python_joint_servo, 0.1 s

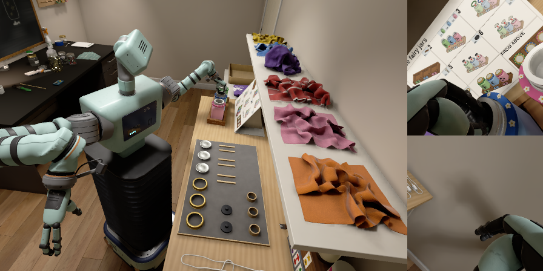R joints 113 117 -84 127 -145 125 -136, 357 -460 322, 0 0 -100, 50 -87 0, 81, tips 13 -10 103, 18 89 104, 3 90 105. L joints -30 39 84 100 99 -109 15, 77 713 149, 0 4 -100, -82 -57 -3, 5, tips 13 -31 104, 20 -49 105, 5 -49 106. Torso joints 253. Base. Camera 758 -533 852, -42 67 -61, 81 58 7
right.servo_j([1.965, 2.037, -1.468, 2.220, -2.539, 2.190, -2.372])
right.gripper.move(0.081)
right.move_thumb(0.013, -0.010, 0.103)
right.move_index(0.018, 0.089, 0.104)
right.move_middle(0.003, 0.090, 0.105)
left.servo_j([-0.527, 0.689, 1.471, 1.740, 1.733, -1.901, 0.266])
left.gripper.move(0.005)
left.move_thumb(0.013, -0.031, 0.104)
left.move_index(0.020, -0.049, 0.105)
left.move_middle(0.005, -0.049, 0.106)
torso.move(0.253)
base.move(0.000, 0.000, 0.000)

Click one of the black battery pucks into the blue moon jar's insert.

left.servo_j([-0.522, 0.689, 1.473, 1.740, 1.733, -1.910, 0.268])
left.gripper.move(0.000)
left.move_thumb(0.013, -0.034, 0.103)
left.move_index(0.020, -0.047, 0.104)
left.move_middle(0.005, -0.047, 0.105)
